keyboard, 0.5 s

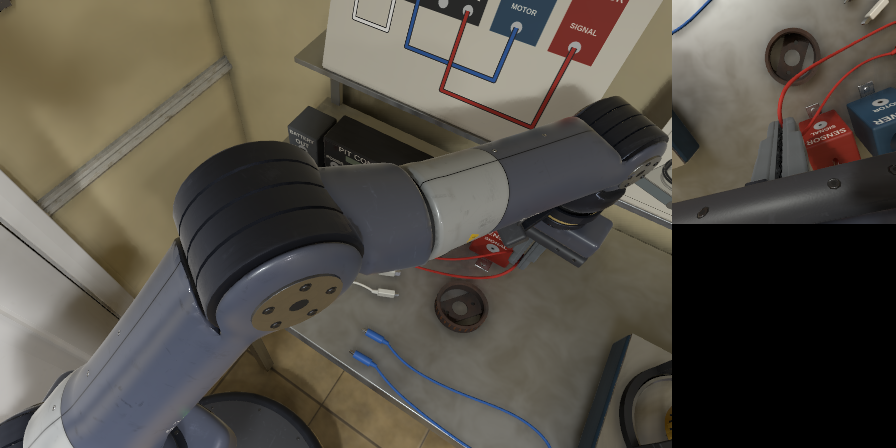R 250 526 279, -1 100 0, -76 -1 66, 2. Base. Camera 671, -1 84 54, 100 1 0

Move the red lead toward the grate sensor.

> d41 f100 s23 e2 x2
